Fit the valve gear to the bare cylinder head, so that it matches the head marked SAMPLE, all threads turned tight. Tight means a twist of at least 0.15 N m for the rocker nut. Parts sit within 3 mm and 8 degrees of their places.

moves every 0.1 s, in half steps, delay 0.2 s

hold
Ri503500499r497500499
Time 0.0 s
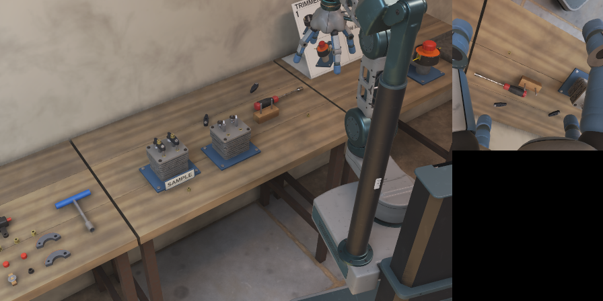C541 R574722615500600500404500473160t500407658i593500658m500593658r407500658e597670548

Ri511500495r489500495
Ri518500490r482500490
Ri521500487r479500487
hold
Ri512500491r488500491
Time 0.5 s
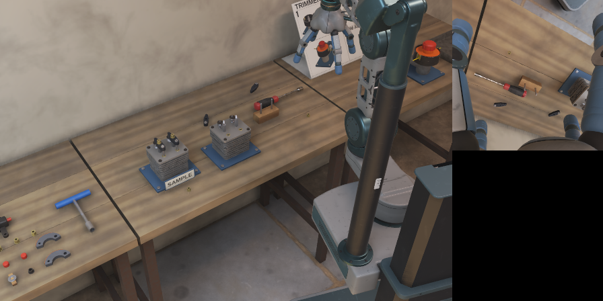C541 R574722615500600500404500473160t500407658i603500653m500593658r397500653e597670548

Ri509500493r491500493
hold
hold
Ri501500499r499500499 B505500504
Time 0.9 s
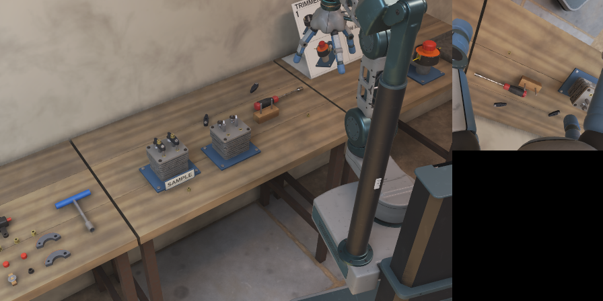C541 R574722615500600500404500473160t500407658i621500641m500593658r379500641e597670548

B517500515
B531501530
B544502542
R494502501 B552502548
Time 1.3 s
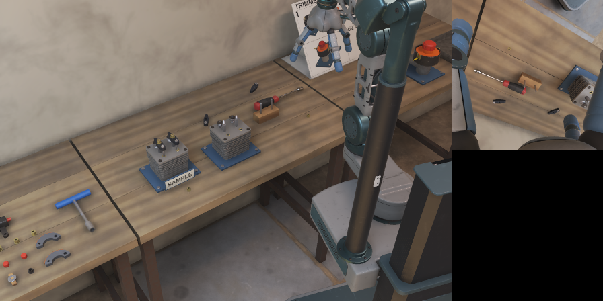C541 R570722618500600500405500470160t500407658i624500638m500593658r376500638e595670551

B554502549
R500500500 B550502547
B541502539
B528501525
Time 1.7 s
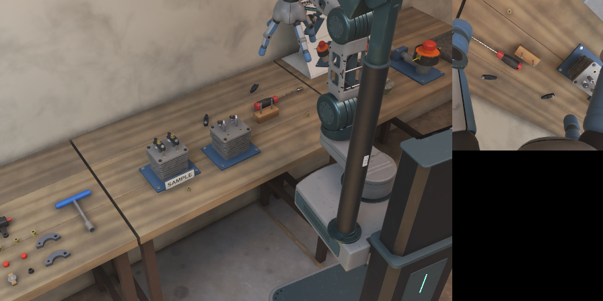C541 R543722632500600500410500456160t500407658i624500638m500593658r376500638e579670568

B513500509
R506498499
hold
hold
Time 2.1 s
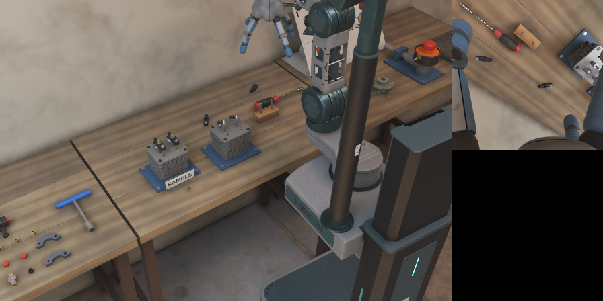C541 R531722637500600500413500451160t500407658i624500638m500593658r376500638e569670577

hold
hold
hold
hold
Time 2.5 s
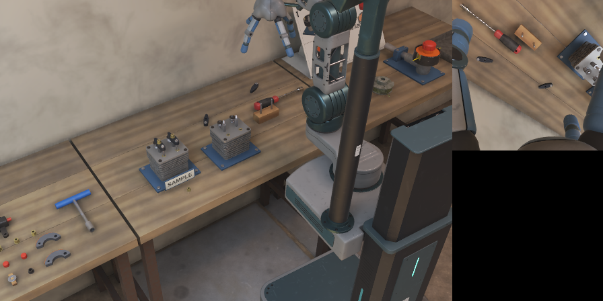C541 R531722637500600500413500451160t500407658i624500638m500593658r376500638e569670577

R500508500500504500500t500504500m500496500
R498516499500506500500t500512500m500488500
R498520499500508500500t500512500
R498520499500508500500t500511499m500489499
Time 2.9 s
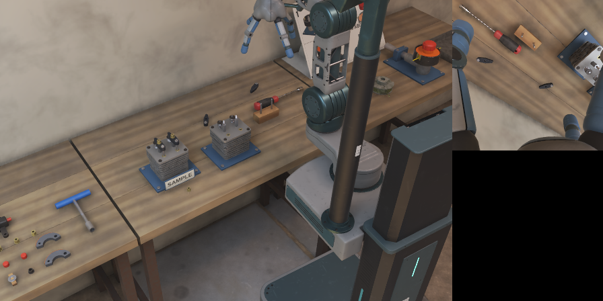C541 R531723637500600500412500452160t500410658i624500638m500591658r376500638e569670577

R498524496500510500500t500511500m500489500
R497532498500512500500t500512500m500489500
R497538498500514500500t500512500m500488500
R497542498500516500500t500511500m500489500
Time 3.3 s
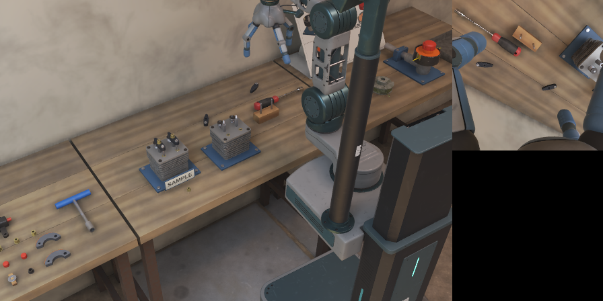C541 R531728636500600500409500458130t500426658i624500638m500576658r376500638e569670576

R496542495500518500500t500512500m500489500
R496544495500518500500t500512500m500489500
R495544497502518501500t500512500m500489500
R495546497502518501500t500512500m500488500
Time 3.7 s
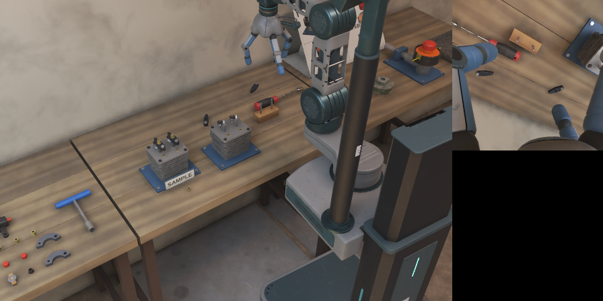C541 R530737635500600500405500470101t500442658i624500638m500562658r376500638e568670575

R495546497500518500500t500512500m500488500
R495548497500518500500t500512500m500488500
R495548497500520500500t500513500m500487500
R496546495500520500500t500513500m500487500
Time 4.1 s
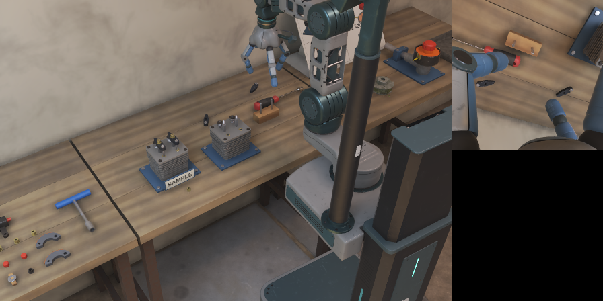C541 R529747635500600500401500483072t500457658i624500638m500548658r376500638e567670575

R496546495500518500500t500513500m500487500
R497546498502518501500t500513500m500487500
R497544498502518501500t500506500m500487500
R496544495500518500500t500506500m500488500
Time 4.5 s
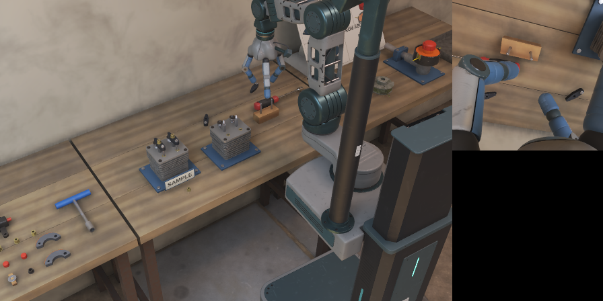C541 R528757634500600500400500497040t500474658i624500638m500533658r376500638e565670576

R496542495500516500500t500507497i499500501m500491496r501500501
R495540497500516500500t500502499i500500499m500495499r500500499
R497538498500516500500t500505498i499500501m500491497r501500501
R497534498500512500500t500498501i501500499m500500501r499500499
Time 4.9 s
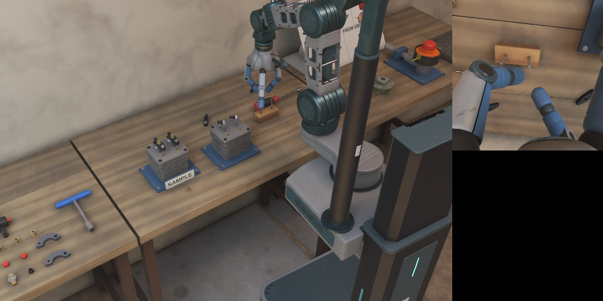C541 R527766633500600500400500509019t500482657i624500638m500520657r376500638e562671578

R499526497500508500500t500503499i499500501m500496498r501500501
R499520497t500497502i501500499m500503502r499500499
R500518500502504501500t500498501
R500516500i501500499m500503502r499500499
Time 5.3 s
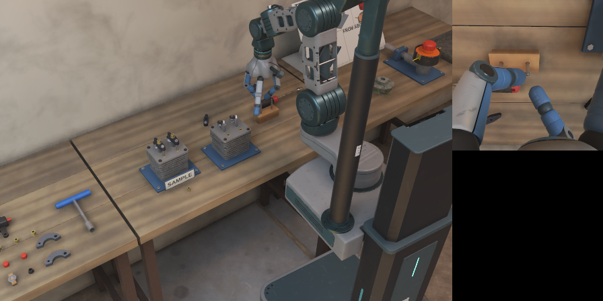C541 R527773633500600499402500518013t500484656i624500639m500516656r376500639e560671580

R500510500500502500500
hold
hold
R500498500
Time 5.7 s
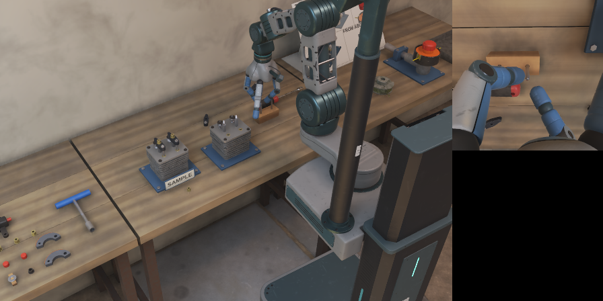C541 R526776633500600500402500520017t500482657i624500638m500518657r376500638e559672582

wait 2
R500514500t500501500m500497499
R499526502t500504498i496500503m500493497r504500503
R499532502t500501499i500500501m500498499r500500501
R502528501t500503499i498500502m500495498r502500502
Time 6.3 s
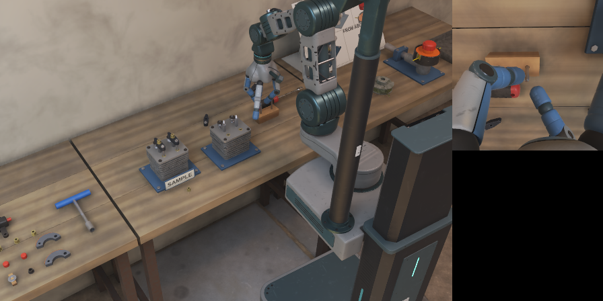C541 R526778633500600500402500520015t500482657i624500638m500517657r376500638e559672582

R503518499t500502502i502500498m500499502r498500498
R500508500
Rt500503501m500498502
R500502500t500506500m500496501
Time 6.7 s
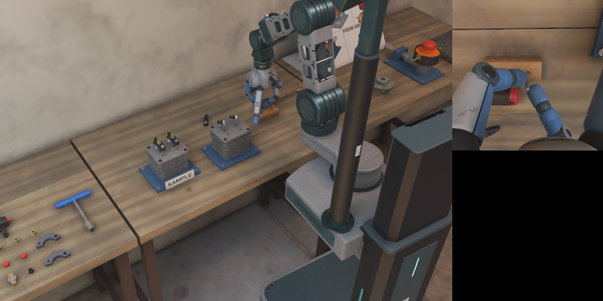C541 R526783633500600500402500520008t500485657i622500640m500513656r378500640e557673585

Rt500506500m500495500
R500500500t500501499m500498499
Rt500503497i498500502m500493495r502500502
Rt500506496i496500504m500488493r504500504
